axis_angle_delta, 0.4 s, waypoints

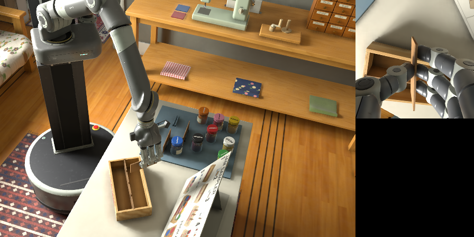R 685 231 925, 14 2 -99, 98 14 14, 0, tips 0 -11 176, 30 9 178, 0 9 178, -30 10 177. Base. Camera 1603 -92 2087, -65 31 -69, 35 93 8

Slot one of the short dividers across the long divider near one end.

position: 8.6 -7.2 -0.8; rotation: 0.01 -0.04 -1.00 13.2; gripper: 0.1; thumb: 0.0 1.8 -0.9; index: 0.0 -0.9 -0.4; middle: 0.0 -1.2 -0.5; ring: 0.0 -0.9 -0.4
